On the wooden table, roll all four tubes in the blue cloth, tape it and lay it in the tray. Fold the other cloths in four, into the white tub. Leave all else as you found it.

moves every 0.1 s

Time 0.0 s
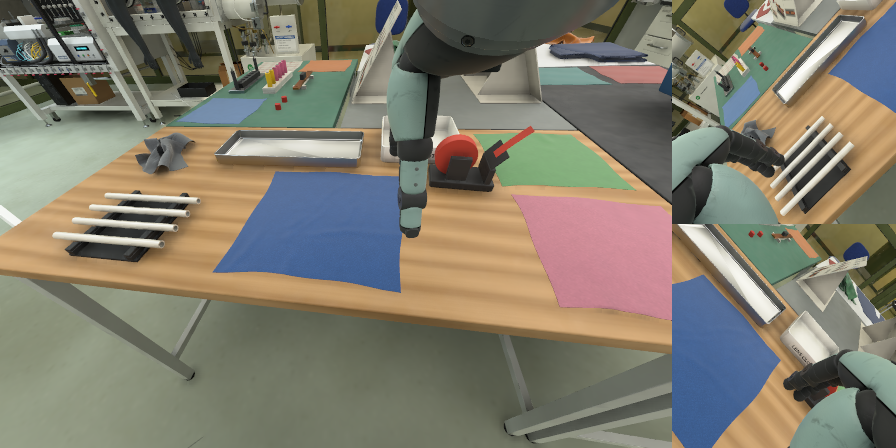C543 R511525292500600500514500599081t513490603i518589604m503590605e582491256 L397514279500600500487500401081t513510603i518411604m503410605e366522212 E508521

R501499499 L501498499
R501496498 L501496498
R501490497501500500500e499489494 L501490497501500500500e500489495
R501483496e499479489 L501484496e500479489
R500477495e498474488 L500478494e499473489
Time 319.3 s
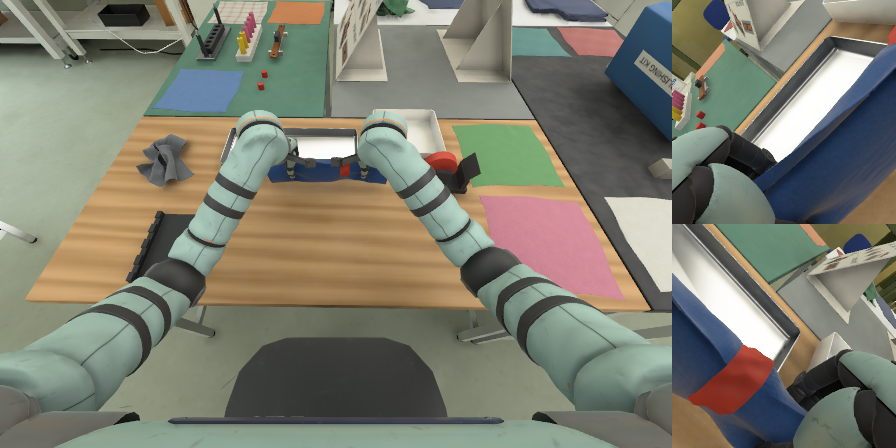C559 R517614359500600502504499600017t513524605i518553606m503553605e565600287 L473614361500600502496502400018t513478605i518447606m503448605e431603284 E500552

hold
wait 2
B501501500
B503503500
B504504500
B504504500
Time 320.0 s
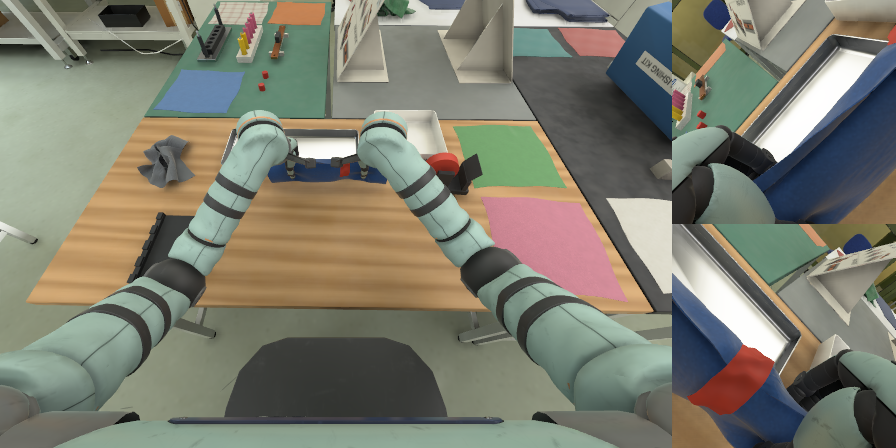C559 R517614359500600501504499600017t513524605i518553606m503553605e565600287 L473614361500600502496502400018t513478605i518447606m503448605e431603283 E500552

B505505500
B506506500
B507506500
B507507500
B507507500
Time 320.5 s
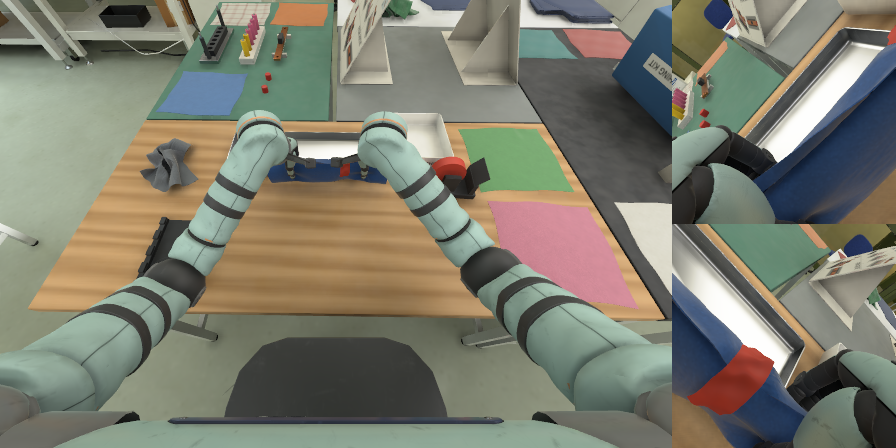C559 R517614359500600501504499600017t513524605i518553606m503553605e565600286 L473614361500600502496502400018t513478605i518447606m503448605e432603283 E500552

B507507500
B507507500
B506507500
B506506500
B505505500
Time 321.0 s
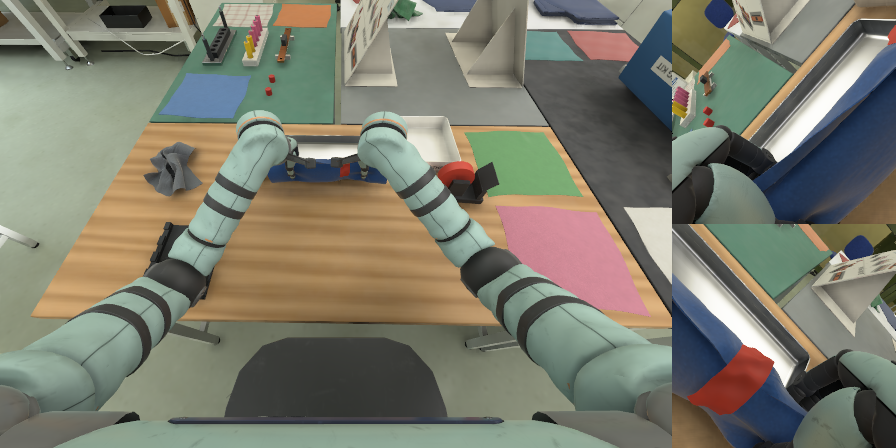C559 R517614359500600502504498600017t513524605i518553606m503553605e565600287 L474614361500600502496502400018t513478605i518447606m503448605e432603283 E500552

B505504500
B504503500
B502503500
B501502500
hold
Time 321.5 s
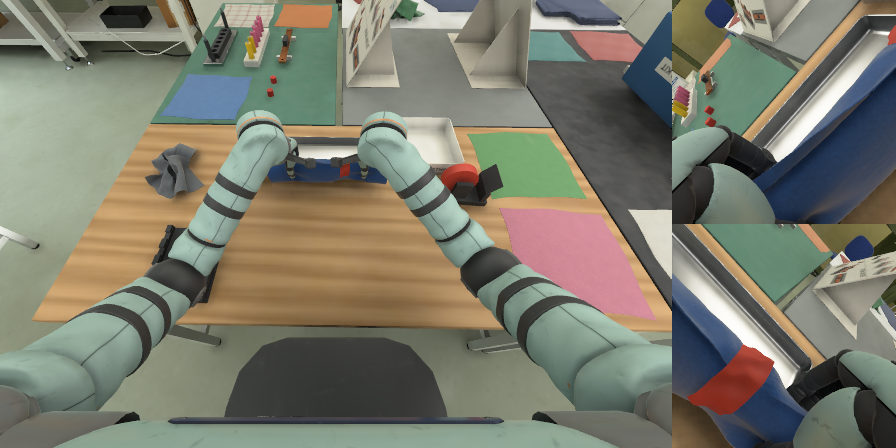C559 R517614359500600502504498600017t513524605i518553606m503553605e565600287 L474614361500600502496502400018t513478605i518447606m503448605e432603283 E500552

B501501500
B502502500
B503503500
B504504500
B505505500
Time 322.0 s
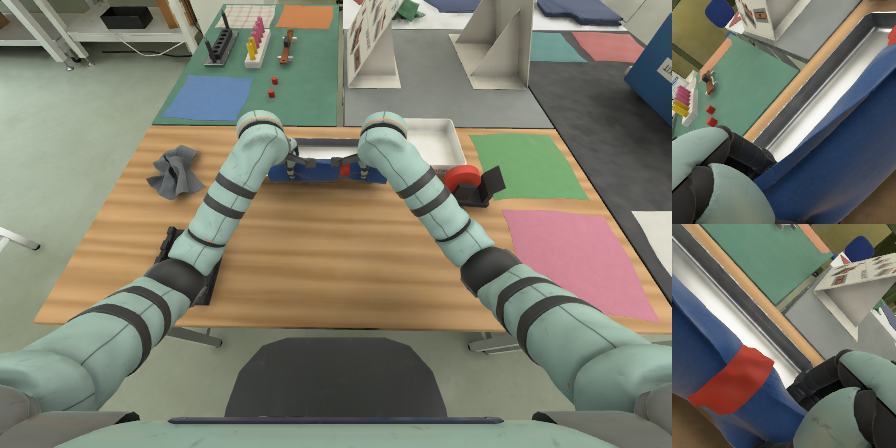C559 R517614359500600501504499600017t513524605i518553606m503553605e565600287 L473614361500600502496502400018t513478605i518447606m503448605e431603283 E500552

B506505500
B506506500
B507507500
B507507500
B507507500
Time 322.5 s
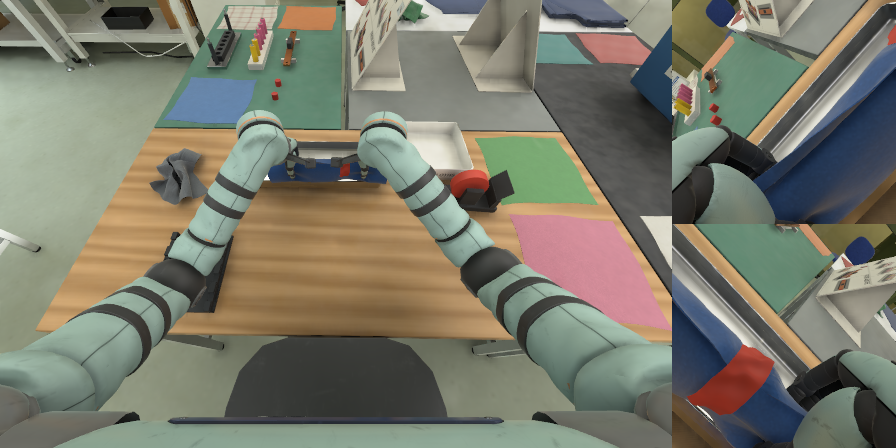C559 R517614359500600501504499600017t513524605i518553606m503553605e565600286 L473614361500600502496502400018t513478605i518447606m503448605e432603283 E500552

B507507500
B507507500
B506506500
B506505500
B505505500
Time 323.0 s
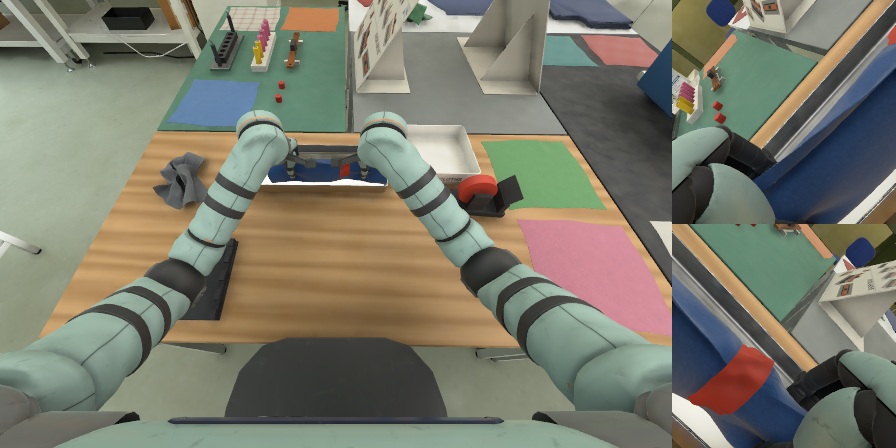C559 R517614359500600502504498600017t513524605i518553606m503553605e565600287 L473614361500600502496502400018t513478605i518447606m503448605e432603283 E500552

B504504500
B503503500
hold
B501501500
hold
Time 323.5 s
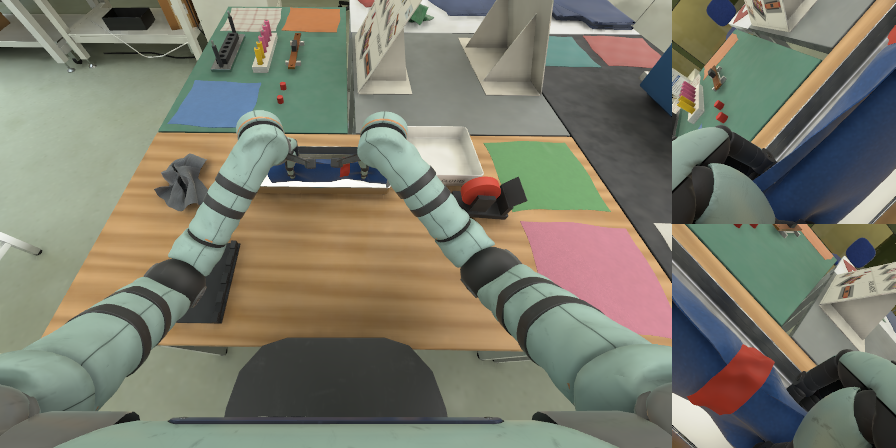C559 R517614359500600502504498600017t513524605i518553606m503553605e565600287 L473614361500600502496502400018t513478605i518447606m503448605e431603284 E500552

hold
B500501500
hold
hold
hold
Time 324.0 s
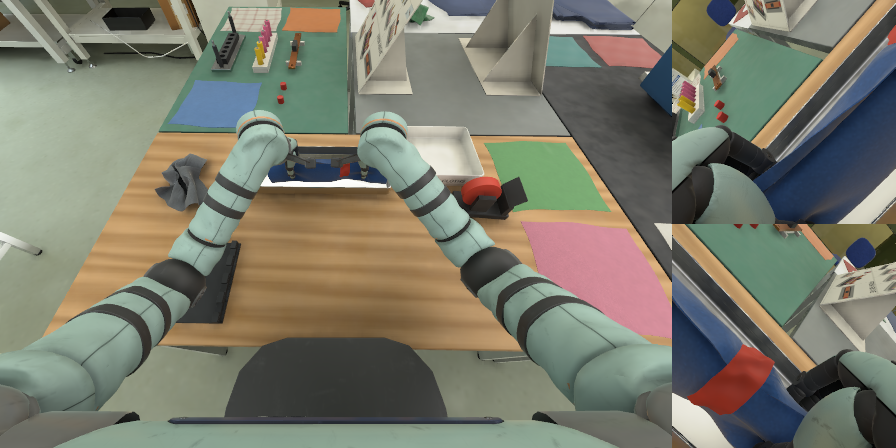C559 R517614359500600502504499600017t513524605i518553606m503553605e565600287 L474614361500600502496502400018t513478605i518447606m503448605e432603284 E500552

hold
R500498500 L500498500
R498498502 L498498502
R496498505 L496498504
R494498507 L494498506
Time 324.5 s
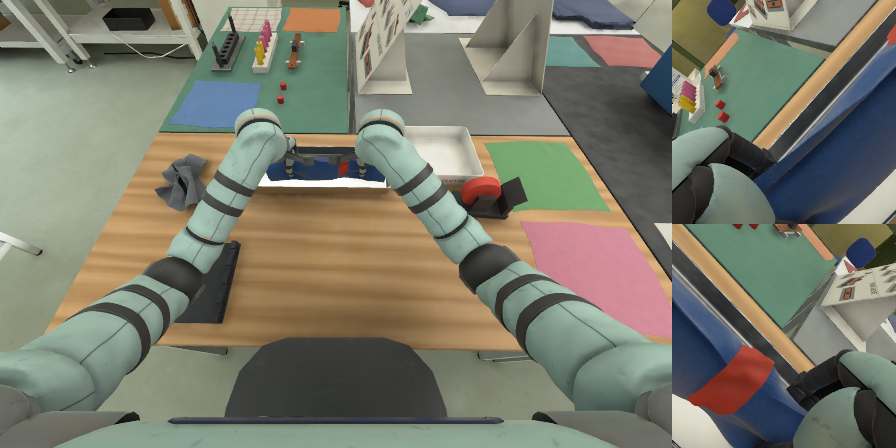C559 R516614361500600501504499600017t513524605i518553606m503553605e564599288 L472614363500600502496502400018t513478605i518447606m503448605e431602284 E500552

R493499509500499500500 L493498509500499500500
R492499510 L493498510
R492498510 L492498510
R492498510501499500500 L492499510
R492500510 L493500510501499500500
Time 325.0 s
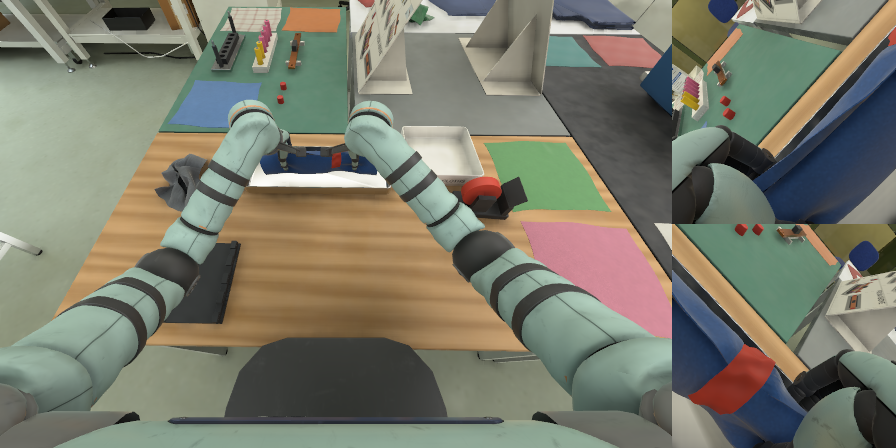C559 R511615368500600502503498600017t513524605i518553606m503553605e561595292 L468615369500600501497501400018t513478605i518447606m503448605e429600287 E500552

R493502510e499487510 L493502509
R495506508e504486510 L494506507
R497508506e502491507 L496509505
R498509503 L498510503
R499509501500499500500 L499509501
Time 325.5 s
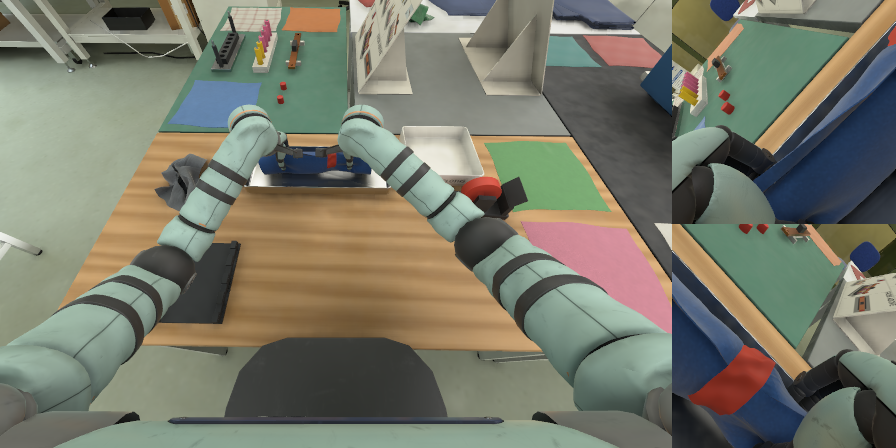C559 R509620372500600502503498600017t513524605i518553606m503553605e561590295 L466620373500600502498502400018t513478605i518447606m503448605e428599287 E500552

R500508500 L500507500
R500506500 L500506500
R500503499 L500503499
R500501499 L500501499
hold
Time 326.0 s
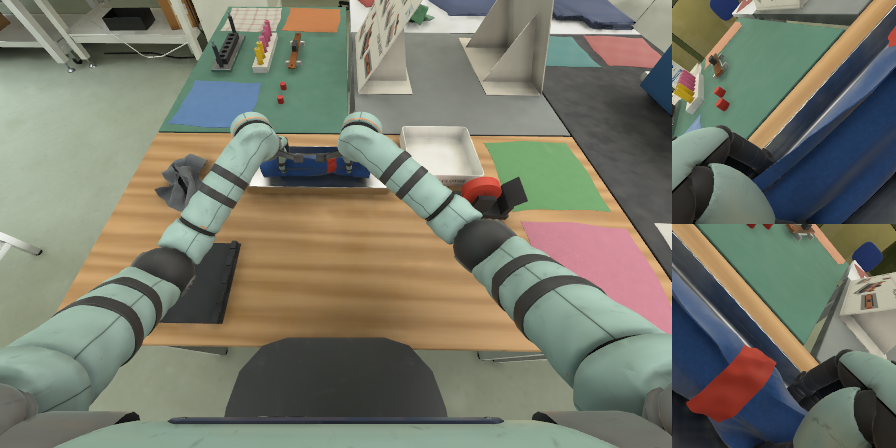C559 R509623372500600501502499600017t513524605i518553606m503553605e560591295 L465623373500600502498502400018t513478605i518447606m503448605e428599287 E500552

hold
hold
Rt500499500i500501500m500502501 Lt499500500i500499500m500498501
Rt500488501i500512501m500513501 Lt499510501i500488501m500486502
Rt500477500i500525500m500523501 Lt500522500i500475500m500475500
Rt500475499i500526499m500525499 Lt500524499i500473499m500473499
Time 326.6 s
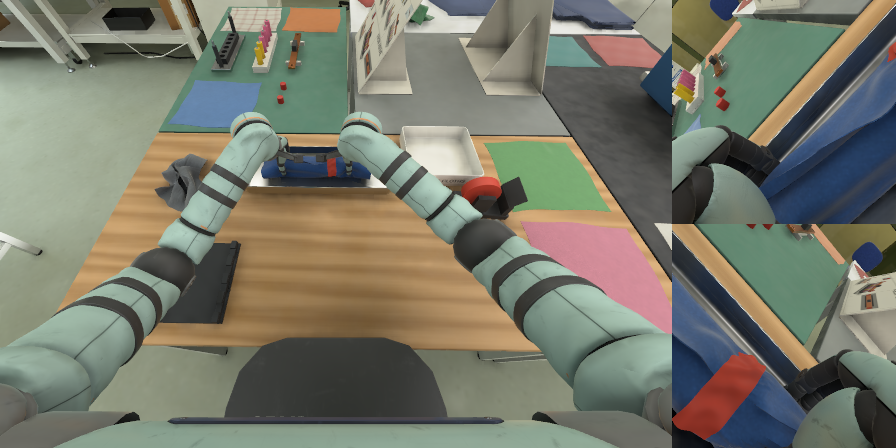C559 R509623372500600502502498600038t513514606i518564607m503564606e560591295 L465623373500600502498502400038t512487606i518436607m503436607e428599287 E500552

Rt500481499m500518499 Lt500519498i500480498
Rt500490499m500510499 Lt500509499i500491499
R500499499
hold
L500499499m500499500
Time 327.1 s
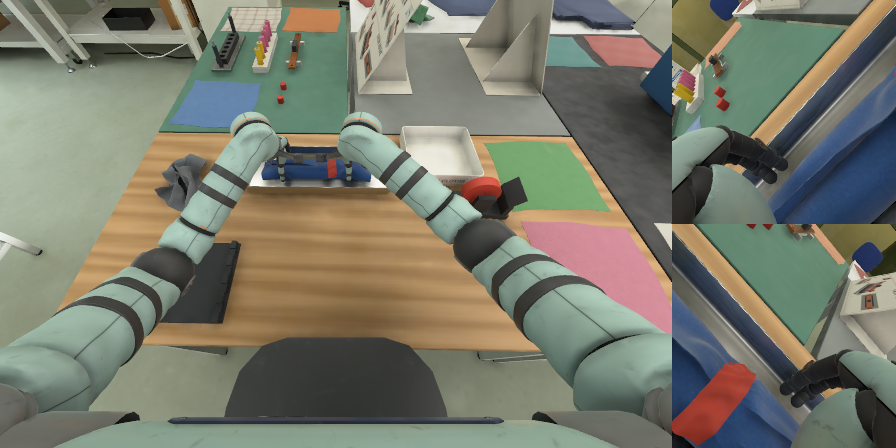C559 R509623372500600502502498600074t513496605i518582605m503582605e560591295 L465623373500600502498502400074t512504604i518417606m503418605e428599287 E500552

R501499498 L500500499
R501500498 L501500499
R500500499 L501500499
R500500499 L500500499
R500500499 L500500499
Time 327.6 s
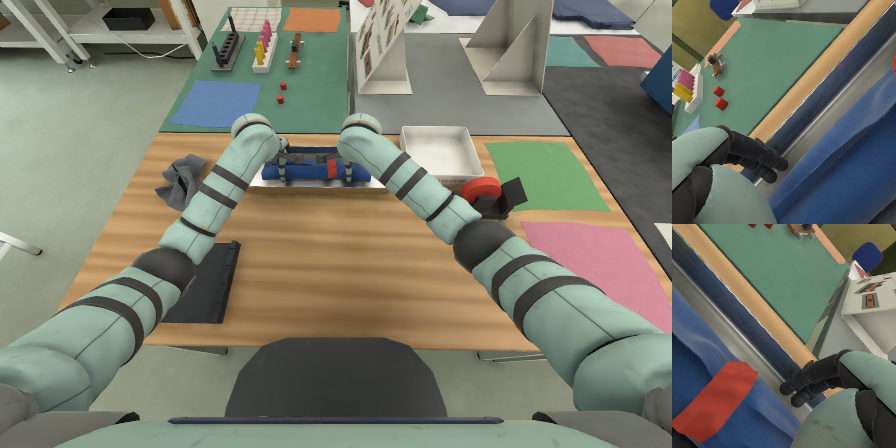C559 R509624372500600502502498600074t513496605i518582605m503582605e560591295 L465624373500600502498502400074t513504604i518417606m503417605e428599287 E500552

R500501499 L500500499
L500500498
R501500499 L500500498
L501500499
hold
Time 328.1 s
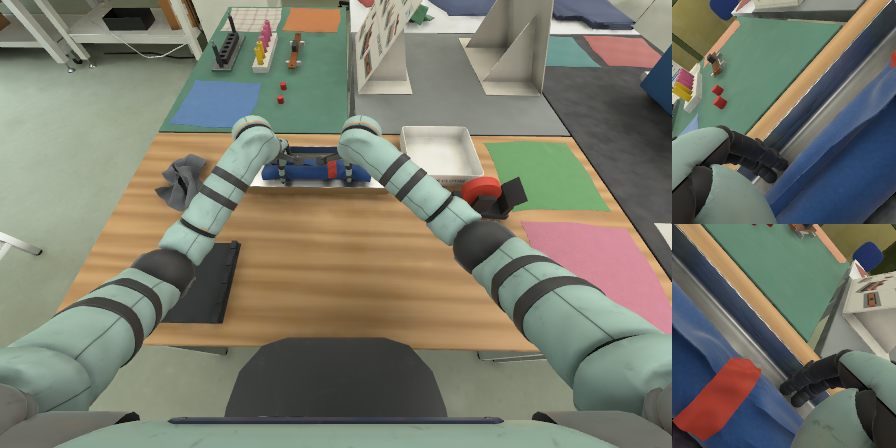C559 R509625372500600502502498600074t513496605i518582605m503582605e560591295 L466625373500600502498502400074t513504604i518417606m503417605e428600287 E500552

hold
hold
hold
R500495499 L500495499
R500491499 L500490499
R500483498 L500483499
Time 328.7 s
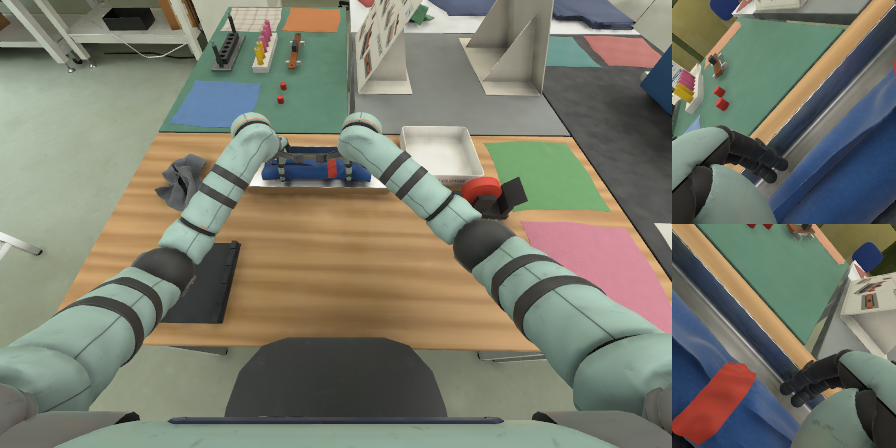C559 R509623372500600501502499600074t513496605i518582605m503582605e560591295 L465623373500600502498502400074t513504604i518417606m503417605e428599287 E500552

R501476498 L500476498
R504472496 L497472496
R509471493501499500500 L492471493
R515476489502498500500 L485475489501501500500
R521482486502497500500 L479481485502502500500
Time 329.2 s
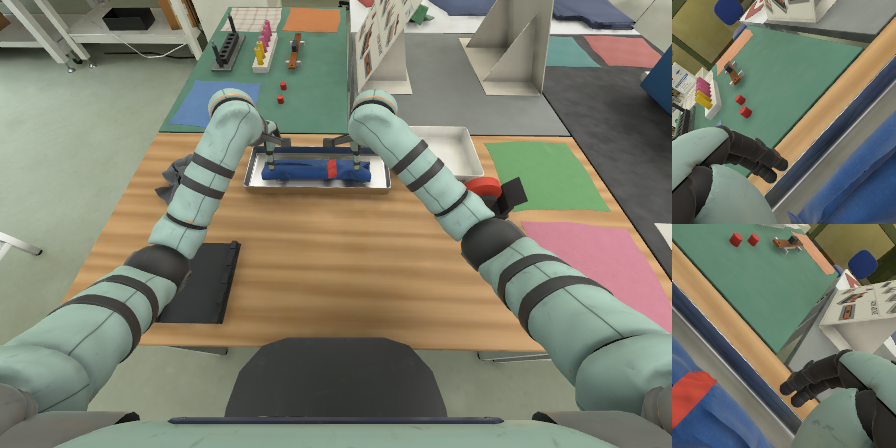C559 R514609369500600504500496600074t513496605i518582605m503582605e563591295 L460609370501600504497504400074t513504604i518417606m503417605e426598288 E500552

R523484484502496500500e525505493 L476485483502503500500e478503490
R524486483502496500500 L476487482502503500500
R523488484502497500500 L477488483502502500500
R520490485501497500500 L480489485502502500500
R517491488501498500500 L483490488
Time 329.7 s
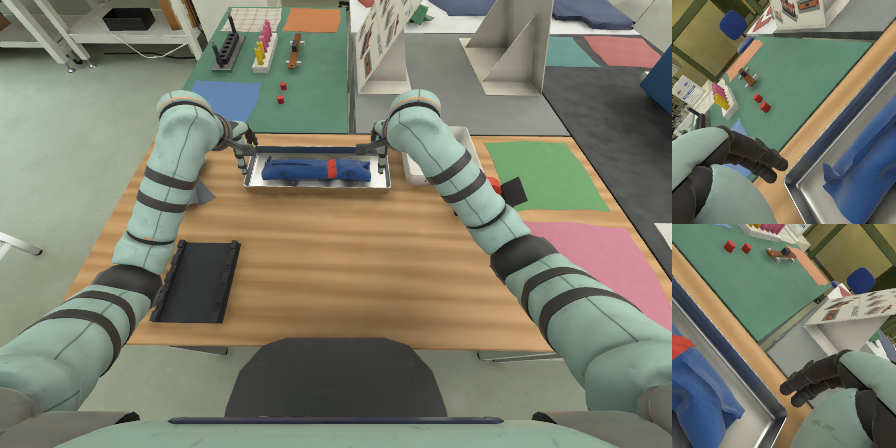C559 R526603361499600508493492599074t513496605i518582605m503582605e576594290 L448603362501600508492508401074t513504604i518417606m503417605e415600281 E500552

R513493491501498500500 L486492490501501501500
R509495494 L491495493
R506496496 L495496496500501500500
hold
hold
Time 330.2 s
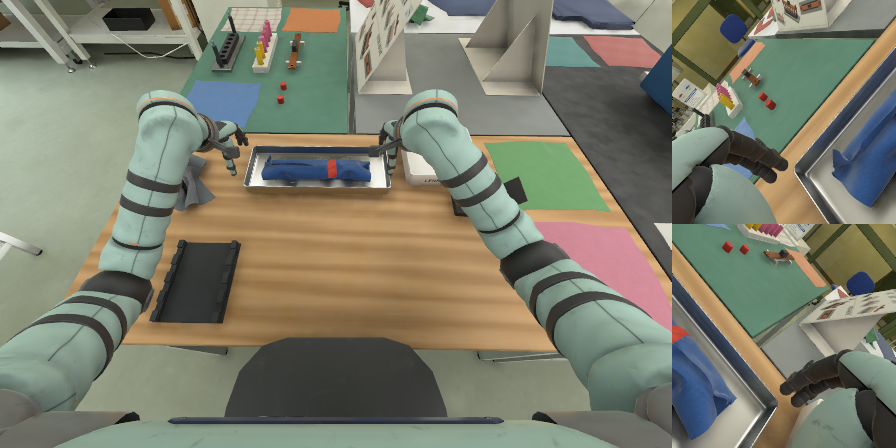C559 R529602359499600508492492599074t513496605i518582605m503582605e580595288 L444601359501600509491509401074t513504604i518417606m503417605e411601279 E500552

hold
L497498497t500494500i500505500m500505500
L492498496t500489500i500510500m500511500
L484497495t500488500i500510500m500512500
L477497493499501500500t500489500i500510500m500512500
